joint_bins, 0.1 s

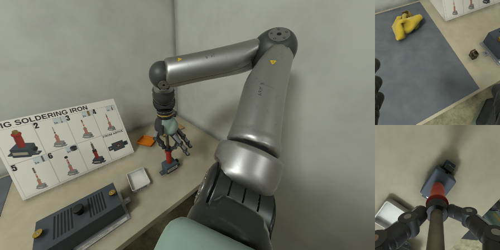R joints 15 129 -9 128 -70 33 -65, 339 -457 135, 2 -1 -100, -98 -19 -1, 19, tips 0 -20 144, 23 91 139, 0 17 146, -23 90 139. L joints 88 65 -47 103 -83 21 168, 568 256 268, 42 -62 -67, -84 -53 -4, 126, tips 0 76 145, 23 -74 147, 0 -74 147, -23 -74 147. Torso joints 540. Base. Head -67 31. Camera 89 -83 510, 34 -79 -52, -92 -40 0

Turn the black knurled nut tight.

128 128 127 127 129 129 165 9 128 128 128 128 128 128 128 128 128 128 127 129 128 128 128 128 128 128 128 255 128 128 128 128 128 128 128 128 128 128 128 128 128 128 128 128 128 128
